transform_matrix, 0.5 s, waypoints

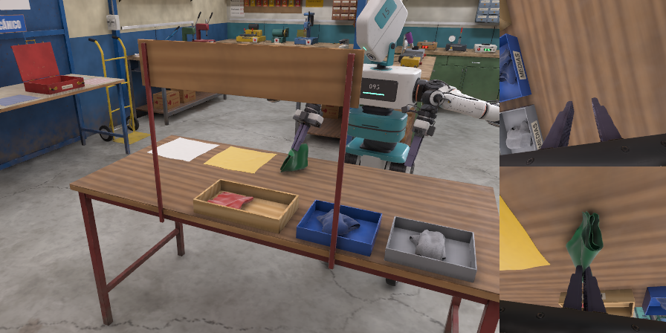R 496 -220 921, 53 -14 -84, 26 97 0, 4. L 467 257 941, 32 -12 -94, -95 -2 -32, 37. Base. Camera 1982 501 1523, -77 -50 -39, -54 84 0
right matrix: -0.809 0.260 0.527 0.496 0.218 0.966 -0.142 -0.220 -0.546 0.000 -0.838 0.921; gripper: 0.004
left matrix: -0.019 -0.947 0.321 0.467 -0.993 -0.020 -0.119 0.257 0.119 -0.321 -0.940 0.941; gripper: 0.037
base: 0.000 0.000 0.000

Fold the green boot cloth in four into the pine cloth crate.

right matrix: -0.807 0.225 0.546 0.514 0.183 0.974 -0.131 -0.234 -0.561 -0.005 -0.828 0.975; gripper: 0.006
left matrix: -0.022 -0.944 0.328 0.467 -0.992 -0.020 -0.124 0.257 0.124 -0.328 -0.936 0.941
